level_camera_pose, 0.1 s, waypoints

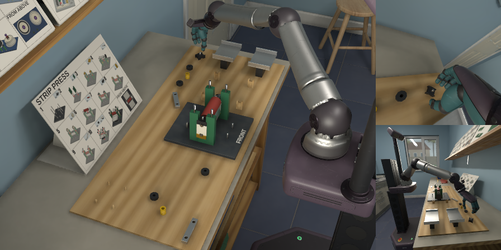R 48 1145 1807, 1 100 1, -44 -1 90, 41, tips 15 19 125, 21 75 125, 4 75 125, -13 75 121, -27 78 109. Base. Camera 1237, 0 66 75, 100 0 0
R512786702501600501456499590041t500500500i500500500m500500500r500500500l500500500 B500500500

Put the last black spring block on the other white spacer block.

R512793709500600500452500588041t500499499m500500501
